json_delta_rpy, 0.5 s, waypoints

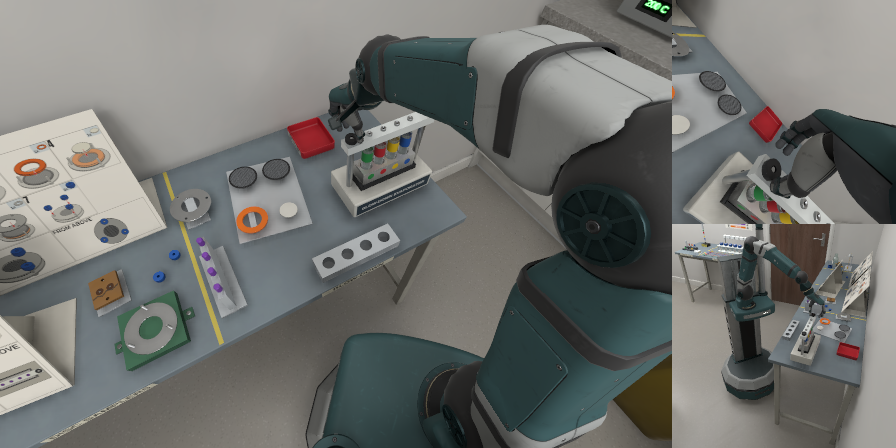R 513 290 1008, 9 -10 -99, 74 67 -1, 39, tips 4 18 124, 24 72 125, 6 72 125. Base. Camera 7 187 1463, 51 13 -85, 25 -97 0

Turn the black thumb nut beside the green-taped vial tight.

{"arm": {"position": {"x": -10.9, "y": -12.4, "z": -0.2}, "rotation": {"roll": -6.7, "pitch": -5.9, "yaw": 11.0}, "grip": 0.36, "thumb": {"thumb_x": 12.7, "thumb_y": 4.3, "thumb_z": 1.1}, "index": {"index_x": 0.1, "index_y": 0.2, "index_z": 0.6}, "middle": {"middle_x": 0.3, "middle_y": -0.1, "middle_z": -0.1}}, "base": {"forward": -0.2, "left": 0.0, "turn_left": 0.1}}
